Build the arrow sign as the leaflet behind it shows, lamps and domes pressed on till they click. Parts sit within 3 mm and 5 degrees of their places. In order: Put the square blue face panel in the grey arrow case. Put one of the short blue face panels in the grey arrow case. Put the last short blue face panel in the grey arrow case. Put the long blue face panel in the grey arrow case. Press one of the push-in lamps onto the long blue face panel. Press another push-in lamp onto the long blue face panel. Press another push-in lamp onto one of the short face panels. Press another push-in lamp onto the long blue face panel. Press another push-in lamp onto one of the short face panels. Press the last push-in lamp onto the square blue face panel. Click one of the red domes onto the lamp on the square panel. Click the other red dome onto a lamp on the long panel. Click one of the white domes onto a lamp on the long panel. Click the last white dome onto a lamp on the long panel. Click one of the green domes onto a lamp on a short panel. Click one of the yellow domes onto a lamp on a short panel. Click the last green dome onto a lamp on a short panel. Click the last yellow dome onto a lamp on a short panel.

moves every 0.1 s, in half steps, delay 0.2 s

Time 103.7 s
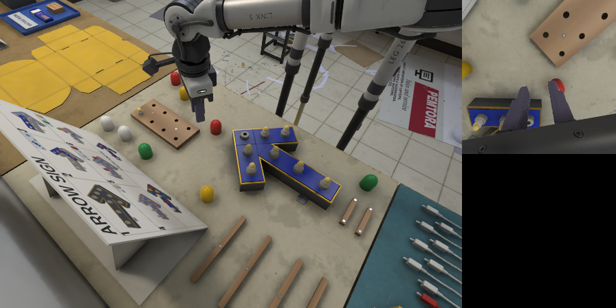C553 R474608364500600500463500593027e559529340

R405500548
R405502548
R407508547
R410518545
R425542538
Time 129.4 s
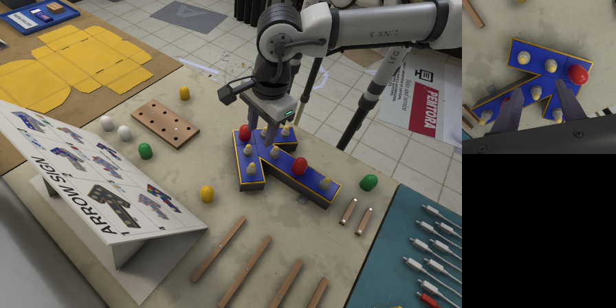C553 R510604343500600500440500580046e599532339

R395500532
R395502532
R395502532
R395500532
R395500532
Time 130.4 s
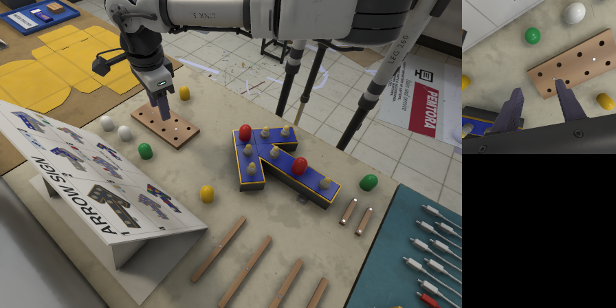C553 R454604360500600501440500580046e539537344

R392502531
R394510530
R399522528
R417550524
R440574517
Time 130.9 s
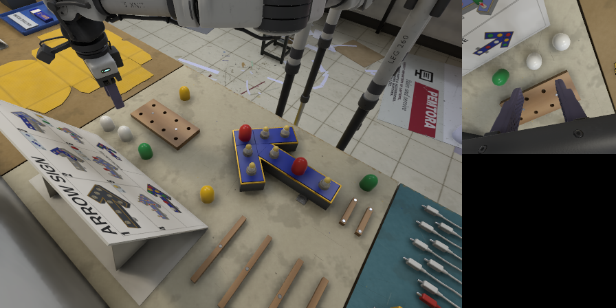C553 R425605369501600501440500580046e512543363

R466576507
R487560501
R497534497
hold
hold
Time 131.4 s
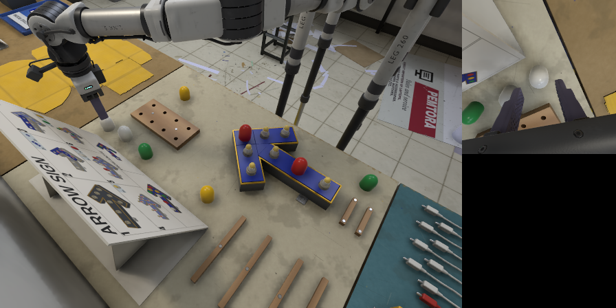C553 R414622373501600500440500580046e504553372

hold
R502516499
R503532501
R501540502
R500538500
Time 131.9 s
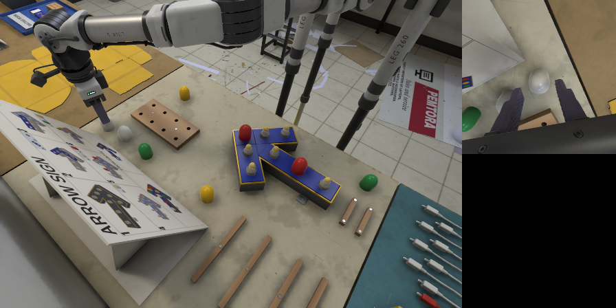C553 R415626373500600500440500580046e504555372

R500530500
R500520500
hold
R500502500
R500500500500500500476
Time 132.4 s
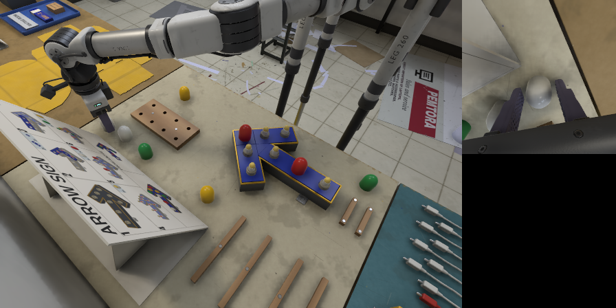C553 R414633373500600500440500580046e503559373

hold
hold
hold
hold
hold
hold
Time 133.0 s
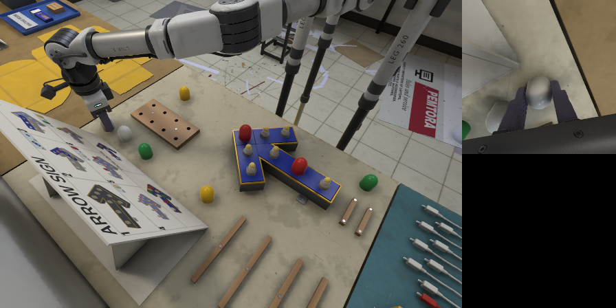C553 R414633373500600500440500580033e503559373

hold
R506468500
R516436496
R542428488
R573442483
R593464475
R603480473
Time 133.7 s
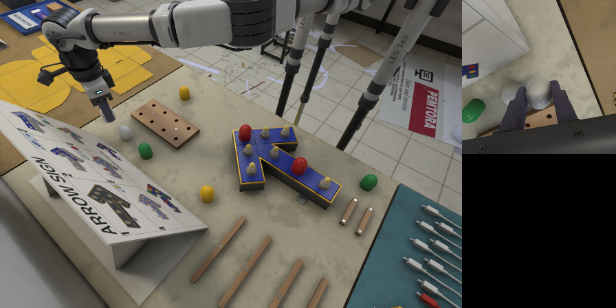C553 R423619371499600499440500580033e512549362

R606490474
R606492474
R606492474
R606492474502500499500
R604492475
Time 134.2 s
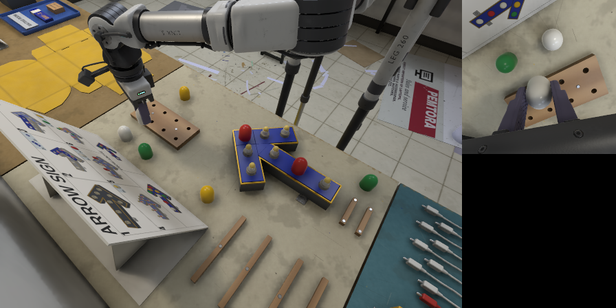C553 R454615363499600499440500580033e538541344

R603492473
R603494473
R606492474e605490483
R606492474
R603492473
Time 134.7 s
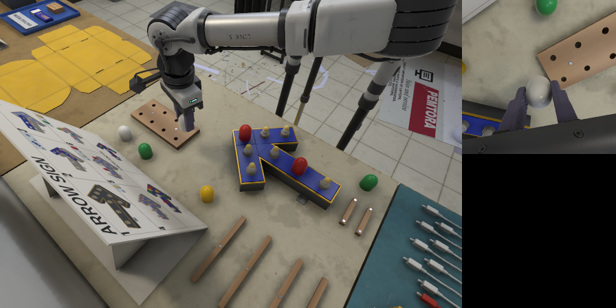C553 R483613356499600499440500580033e566536336

R603492473
R604492475502500499500
R604492475
R601494474
R599496474
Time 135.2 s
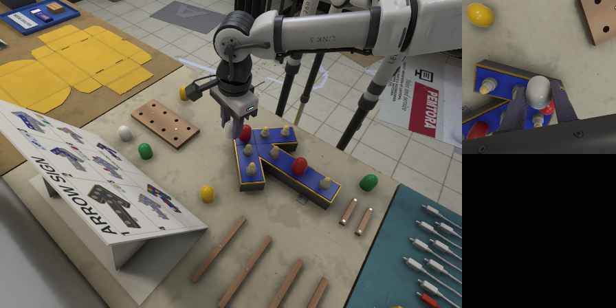C553 R511611349499600500440500580033e596533339

R596498476
R574508482
R547516488
R521514494
hold
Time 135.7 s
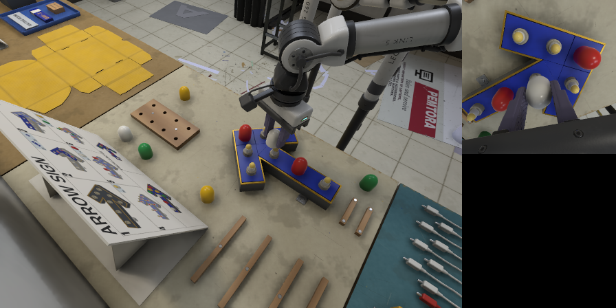C553 R531613344500600500440500580033e618532347

R502500499
hold
R500502500
R498512501
R499524503498500501500
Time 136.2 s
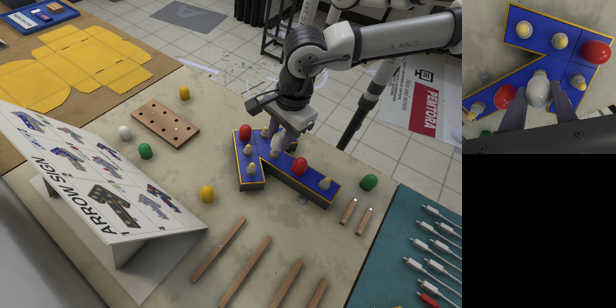C553 R531613343500600500440500580033e619532347

R499530503
R498528501
R500524500
R500522500
R500520500
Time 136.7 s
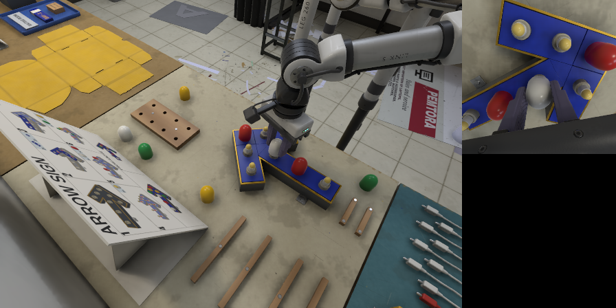C553 R531620344500600499440501580033e618536346

R500520500
R500518500
R500522500
R500522500
R500518500
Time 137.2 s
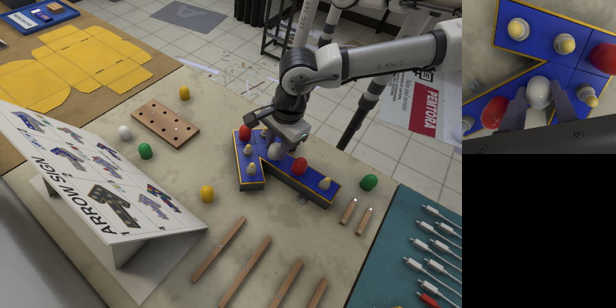C553 R531623344500600499440501580033e617537345

R500506500e506510500
R500494500
R500492500
hold
hold
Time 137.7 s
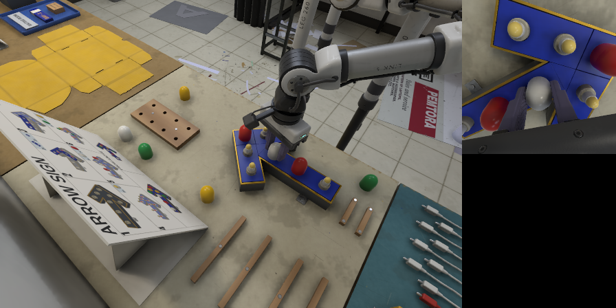C553 R531623344500600499440501580033e618538345

R500496500500500500510
R500500500
hold
hold
hold
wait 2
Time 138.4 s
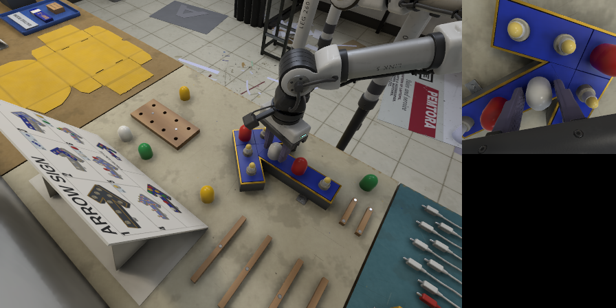C553 R531623344500600499440501580043e617538345

hold
R500468500
R496434500
R476420505500504500500
R450426509502506499504
R424448514502506499500
R408472516500506500500
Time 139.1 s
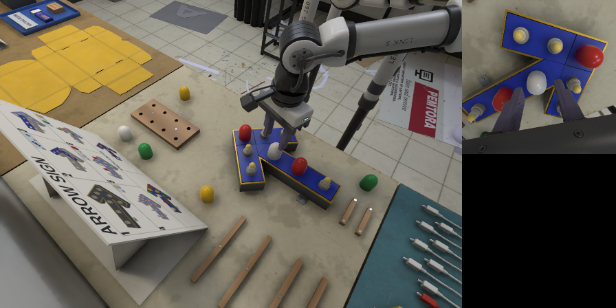C553 R526608345500600499442500581043e614530345

R400490519500506500500
R397498521500506500500
R397500521500508500500
R398500520500508500500
R398500520498506501500
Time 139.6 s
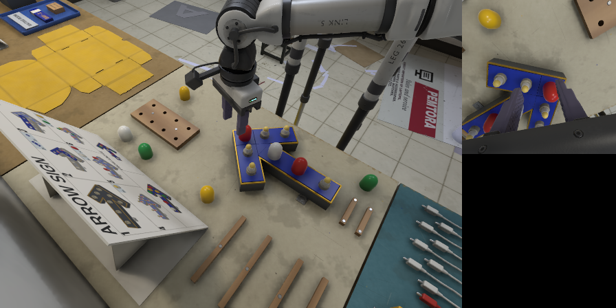C553 R496604351500600500448500585047e586530338

R397500521498506501500
R396502519501506502500
R398502518501506502500
R398500520498508501500
R397500521498508501500
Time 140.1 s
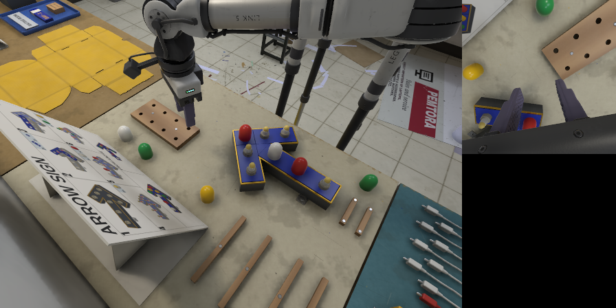C553 R467604356500600500453500588047e558533339

R396500519501506502500
R398502518501506502500
R400514519498508501500
R404530518498508501500
R423554512499506503500
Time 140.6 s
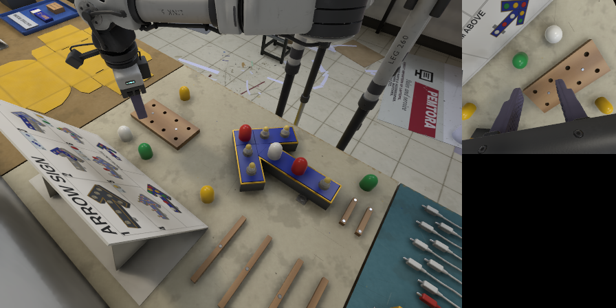C553 R442605361501600500458500591047e531538349

R447574508499506503500
R472570505
R490556502
R497530499501502502500
hold
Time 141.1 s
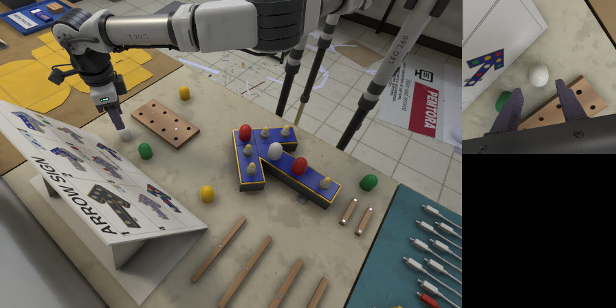C553 R430622364500600500462500593047e518549356

hold
hold
R500526500
R500550500
R500552500
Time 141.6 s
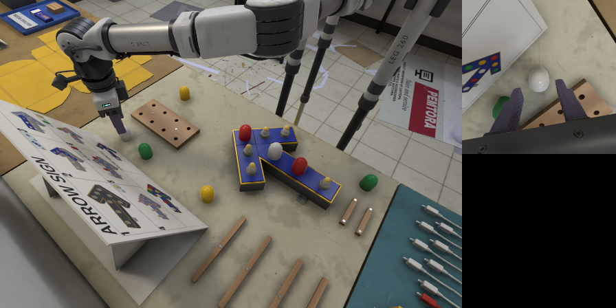C553 R429624364499600500463499593047e518551356

R500536500
R502518499
R502506499
hold
R500500500500500500475
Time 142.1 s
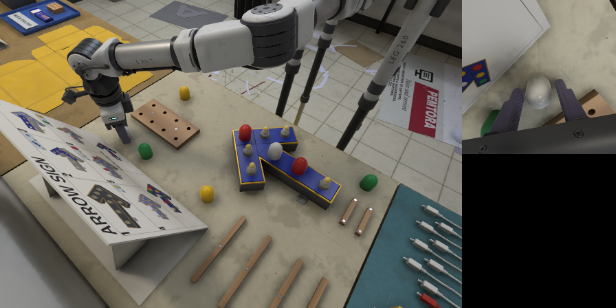C553 R430633364500600500463500593047e518555357

hold
hold
hold
hold
hold
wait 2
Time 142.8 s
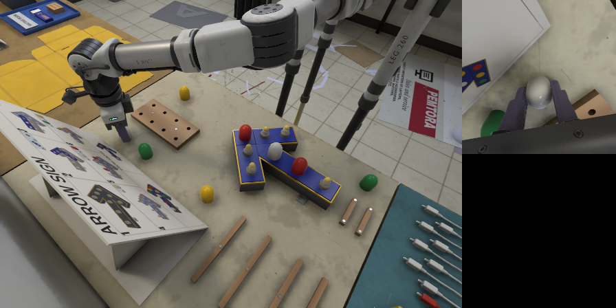C553 R430633364500600500463500593033e518555357

R502466499500498500500
R504430499500496500500
R517408494500492500500
R531406490499490498500
R557420480499490498500
R579442476500490500500
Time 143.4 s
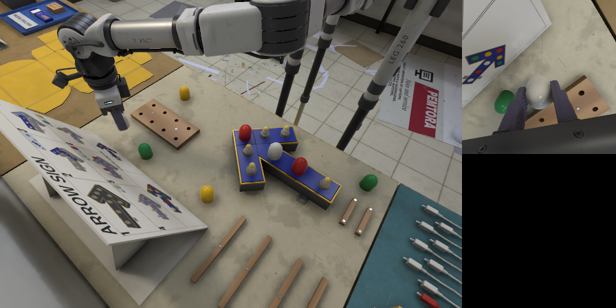C553 R433615363499600500458500591033e522545353

R594470470502488499500
R601490467502488499500
R605500466502490499500
R605500466501490497500
R605502466501488497500
